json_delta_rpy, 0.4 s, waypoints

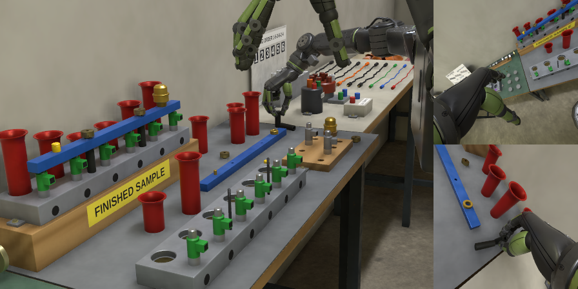R 450 -658 52, 0 0 -100, 93 36 0, 9, tips 16 34 124, 24 57 126, 6 59 125, -10 40 63, -21 40 56. L 281 381 396, 0 0 -100, -100 0 0, 96, tips 15 12 123, 21 -106 124, 4 -106 125, -13 -107 122, -28 -104 102. Base. Camera 197 1100 519, 24 -92 -30, -97 -24 -4

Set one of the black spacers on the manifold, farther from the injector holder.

{"right": {"position": {"x": 0.1, "y": 8.2, "z": 53.2}, "grip": 0.00, "thumb": {"thumb_x": 0.0, "thumb_y": 9.9, "thumb_z": -3.0}, "index": {"index_x": -1.0, "index_y": -4.3, "index_z": -1.2}, "middle": {"middle_x": -0.2, "middle_y": -4.3, "middle_z": -1.8}, "ring": {"ring_x": 0.0, "ring_y": 0.1, "ring_z": -4.0}, "little": {"little_x": 0.0, "little_y": 0.5, "little_z": -2.8}}, "left": {"position": {"x": 0.1, "y": 0.0, "z": 0.0}, "rotation": {"roll": -0.1, "pitch": 0.0, "yaw": 0.0}}, "base": {"forward": 0.0, "left": -0.1, "turn_left": 0.0}}
